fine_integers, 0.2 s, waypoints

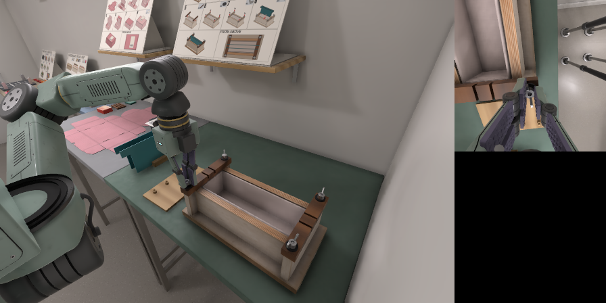R 497 1 140, 0 0 -100, -99 11 0, 11. Base. Camera 252 -349 478, 64 55 -54, 62 -78 -5
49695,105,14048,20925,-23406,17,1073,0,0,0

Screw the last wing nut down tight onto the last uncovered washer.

49695,105,14148,14761,-27707,8,35,-1,11,0
